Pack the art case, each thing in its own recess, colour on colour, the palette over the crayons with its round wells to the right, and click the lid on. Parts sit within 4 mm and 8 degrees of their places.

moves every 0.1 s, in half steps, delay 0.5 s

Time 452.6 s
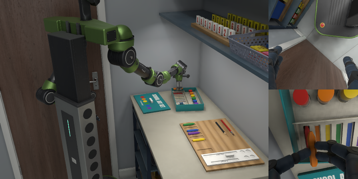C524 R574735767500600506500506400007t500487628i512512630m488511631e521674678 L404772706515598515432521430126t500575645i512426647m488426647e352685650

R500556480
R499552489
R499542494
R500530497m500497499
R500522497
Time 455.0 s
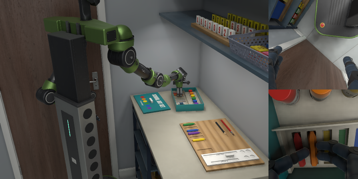C524 R575747764501600507500507400012t500484629i512514630m488513630e521675677 L404772706515598515432521430126t500575645i512426647m488426647e352685650

R526466341494490501500t500499500
R527482329492488501500t500499500
R527492327492488501500
R527496327490486500500
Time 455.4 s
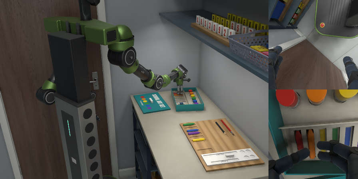C524 R575740761501600507501507400013t500485629i512515630m488515631e520679673 L404772706515598515432521430126t500575645i512426647m488426647e352685650

R527498327490486500500
R530500326490484500500
R530500326490484500500
R530500326490486500500
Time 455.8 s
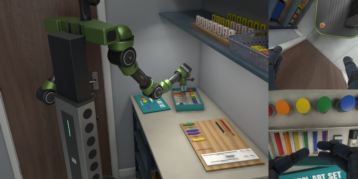C524 R579733739500600505505505400015t500484629i512515630m488516631e518689660 L404772705515598515432521430126t500575645i512426647m488426647e352685650

R528500325490486500500
R529502328493488500500
R524504337493490500500
R522508356494492498500
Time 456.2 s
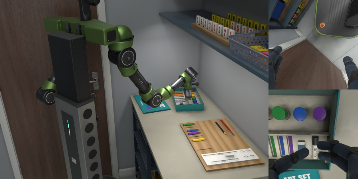C524 R583732713501600501512500401015t500483629i512515630m488516631e516696648 L404772705515598515432521430126t500575645i512426647m488426647e352685650

R515512388496494499500
R511516420
R505514454497498500500
hold
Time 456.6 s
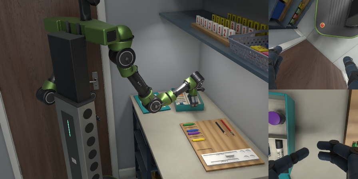C524 R588732687501600496520496402015t500483629i512515630m488516631e515699638 L404772705515598515432521430126t500575645i512426647m488426647e352685650

hold
hold
hold
B499500499
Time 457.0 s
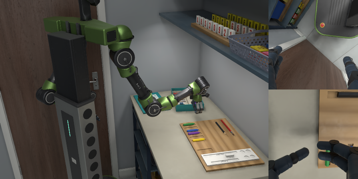C524 R591734668502600494523494403015t500483629i512515630m488516631e514700631 L404772705515598515432521430126t500575645i512426647m488426647e352685650

B490499493
B476496482
B462494472
B457493469
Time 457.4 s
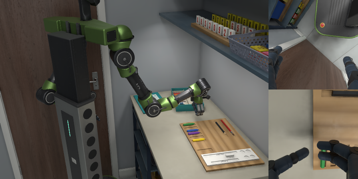C524 R592736665502600493524493403015t500483629i512515630m488516631e514701630 L404772705515598515432521430126t500575645i512426647m488426647e352685650

B462494473
B477496484
hold
hold
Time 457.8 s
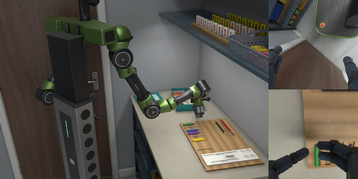C524 R589736656501600492520492402015t500483629i512515630m488516631e511701625 L403773702515598514430520432126t500575645i512426647m488426647e350685648

hold
hold
hold
hold
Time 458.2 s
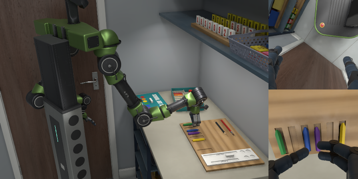C524 R580734630502600494514494401015t500483629i512515630m488516631e501701606 L397772689517598515426522437126t500575645i512426647m488426647e341685641

hold
hold
hold
hold
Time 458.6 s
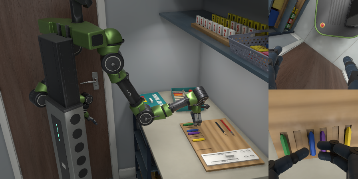C524 R582736635501600493514493401015t500483629i512515630m488516631e502701607 L399772693516598513426521436126t500575645i512426647m488426647e342685642

hold
hold
R498496496
R499488487
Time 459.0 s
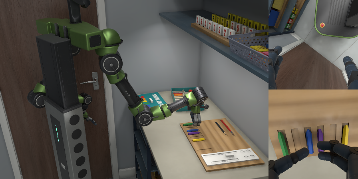C524 R581735633501600493514493401015t500483629i512515630m488516631e501701606 L398772692516598514426521436126t500575645i512426647m488426647e342685642

R499480471
R501478439500500496500
R502482407500500493500
R503492386501500491500
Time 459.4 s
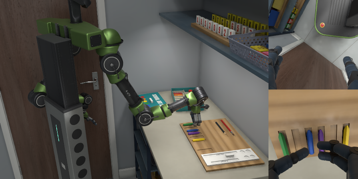C524 R582735633501600493514493401015t500483629i512515630m488516631e501701607 L398772692516598514426521436126t500575645i512426647m488426647e342685642

R503500382500500493500
R504510403
R503518431499500497500
R500516462499500497500
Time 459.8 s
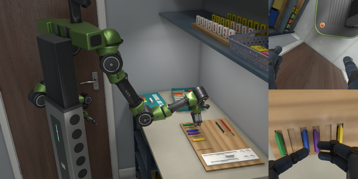C524 R582733628502600493514493401015t500483629i512515630m488516631e501701605 L399772692516598514426521436126t500575645i512426647m488426647e342685642

R499510483
hold
hold
hold
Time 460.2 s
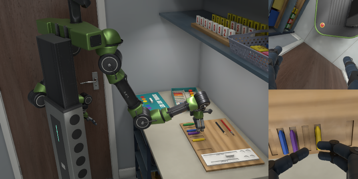C524 R583733612505600494514493401015t500483629i512515630m488516631e500702600 L398772692516598514426521436126t500575645i512426647m488426647e342685642

R500514500500500504500t500498500i500502500m500502500
R501530498499500509500
R503550499498498511500
R500562500
R500562500
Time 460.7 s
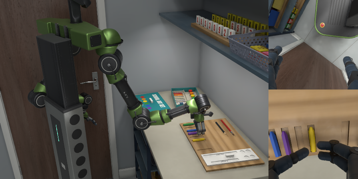C524 R583735608506600494514493401015t500483629i512515630m488516631e499702598 L398772692516598514426521436126t500575645i512426647m488426647e342685642

R497554501
R497538501500500500500
R497526501
hold
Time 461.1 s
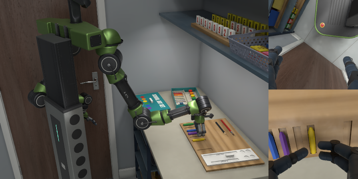C524 R583739608503600493514493401019t500482629i512517630m488518631e500701598 L398772692516598514426521436126t500575645i512426647m488426647e342685642

R498508499
hold
Rt500498502
hold
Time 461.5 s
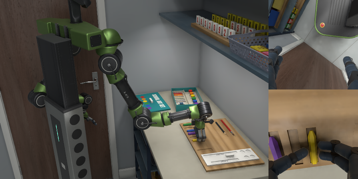C524 R583748608501600493515493401019t500481629i512517630m488518631e500701599 L399772692516598514426521436126t500575645i512426647m488426647e342685642

Rt500498503
Rt500502502i500496500m500496500
Rt500503502i500495500m500495500
Rt500503501m500495500
Rt500504501i500495500m500495500
Rt500503501i500495500m500495500
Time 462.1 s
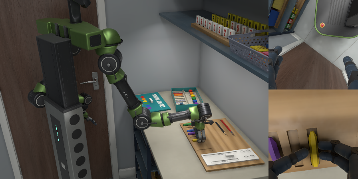C524 R583749609501600493515493401018t500483628i512517630m488518631e500701599 L398772692516598514426521436126t500575645i512426647m488426647e342685642

Rt500499502i500498500m500499500
Rt500499500i500499499m500499499
Rt500501499i500498498m500498498
hold
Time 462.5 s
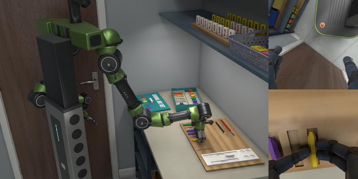C524 R583749609501600493515493401010t500486628i512513631m488513631e500701599 L398772692516598514426521436126t500575645i512426647m488426647e342685642

R498498499t500502500
R498488499
R498476499
R498460503t500503499m500498499
R496432526500502500500
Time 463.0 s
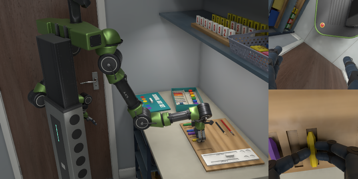C524 R583749608501600493515493401008t500487628i512511630m488512630e500702599 L398772692516598514426521436126t500575645i512426647m488426647e342685642

R493410557
R490410600502504501500
R486428635502506501500
R483456662503508502500
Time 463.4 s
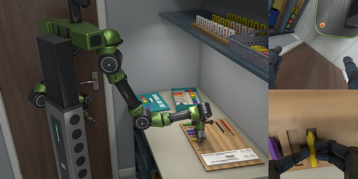C524 R583747608501600493515493401008t500486628i512511630m488511630e500702599 L399772692516598514426521436126t500575645i512426647m488426647e342685642

R482476675504510500500
R481490681504510500500
R480494683504512500500
R480496683504512500500
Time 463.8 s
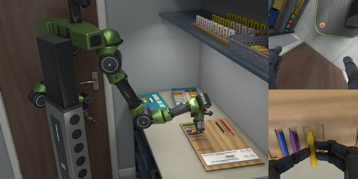C524 R583735617501600493514493401008t500487628i512511630m488512630e501701601 L398772692516598514426521436126t500575645i512426647m488426647e342685642

R480498683506512499500
R480498683506512499500
R480498683506512499500
R480498683506514499500
